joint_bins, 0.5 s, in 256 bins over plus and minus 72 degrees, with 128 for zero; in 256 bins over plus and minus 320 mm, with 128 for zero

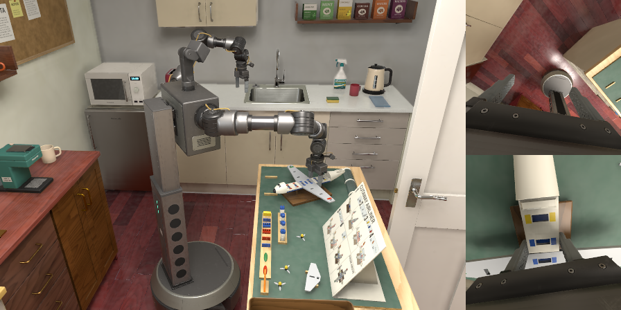R joints 96 40 -125 84 -60 8 -49, 560 -386 78, 0 0 -100, 6 -100 0, 57. L joints 138 35 -133 96 -75 36 141, 526 354 384, 0 0 -100, 0 -100 0, 110. Torso joints 815. Base. Camera -507 -1650 1080, 38 80 -46, 90 -44 -2

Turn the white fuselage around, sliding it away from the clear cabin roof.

130 128 126 142 129 122 105 94 128 128 128 128 128 128 128 255 129 128 128 128
